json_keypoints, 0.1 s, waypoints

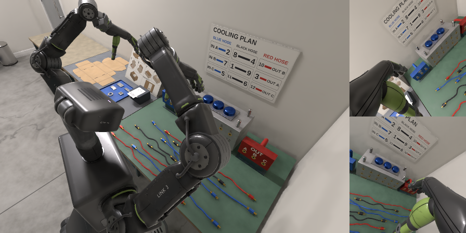R 359 17 528, 0 0 -100, 100 0 0, 96, tips 15 -12 123, 21 106 124, 4 106 125, -13 107 122, -28 104 102. L 294 382 528, 0 0 -100, -100 0 0, 96, tips 15 12 123, 21 -106 124, 4 -106 125, -13 -107 122, -28 -104 102. Base. Camera 53 -416 922, 39 60 -70, 85 -53 2
{"right": {"points": [359.4, 17.0, 647.9, 301.4, 16.8, 527.9, 417.4, 16.7, 527.9], "thumb": [14.9, -12.0, 123.1], "index": [21.1, 105.6, 124.2], "middle": [3.9, 106.3, 125.3], "ring": [-12.6, 106.7, 121.6], "little": [-28.2, 104.3, 102.2]}, "left": {"points": [293.4, 382.6, 647.7, 235.7, 381.9, 527.5, 351.7, 382.2, 527.8], "thumb": [15.0, 12.0, 123.1], "index": [21.1, -105.6, 124.2], "middle": [4.0, -106.2, 125.3], "ring": [-12.6, -106.9, 121.5], "little": [-28.2, -104.4, 102.2]}, "base": [0.0, 0.0, 0.000]}

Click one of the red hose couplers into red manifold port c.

{"right": {"points": [362.5, 16.2, 647.8, 304.5, 16.3, 527.8, 420.5, 16.2, 527.7]}, "left": {"points": [296.4, 382.0, 647.2, 238.6, 381.6, 527.1, 354.6, 381.8, 527.3]}, "base": [95.9, 88.2, -0.089]}
